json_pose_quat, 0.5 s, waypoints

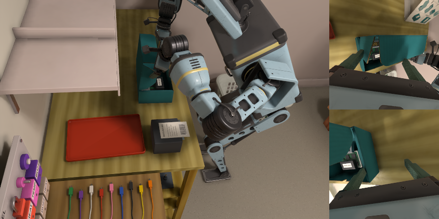R 449 -170 76, 19 26 -95, 3 -96 -26, 110. L 496 85 206, 21 -54 -81, -31 -83 47, 110. Base. Camera 647 980 936, -16 -65 -74, -99 14 9
{"right": {"position": [0.449, -0.170, 0.076], "rotation": [0.133, -0.987, -0.005, -0.095], "gripper": 0.110}, "left": {"position": [0.496, 0.085, 0.206], "rotation": [0.269, 0.944, -0.121, 0.148], "gripper": 0.110}, "base": [0.000, 0.000, 0.000]}

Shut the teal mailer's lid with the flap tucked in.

{"right": {"position": [0.449, -0.171, 0.069], "rotation": [0.118, -0.989, -0.006, -0.093]}, "left": {"position": [0.494, 0.078, 0.210], "rotation": [0.279, 0.942, -0.122, 0.145], "gripper": 0.094}}
